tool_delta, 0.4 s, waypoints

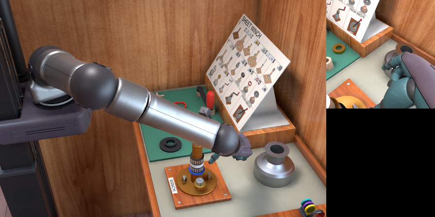R 165 811 910, -24 90 37, 84 0 54, 64, tips 15 -7 125, 15 100 126, 6 43 74, -10 40 66, -21 39 60. Base. Camera 954, -2 57 82, 100 3 0

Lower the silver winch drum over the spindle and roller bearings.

R450655483490454539499t500500500i500500500m500500500r500500499l500500499 B500500500
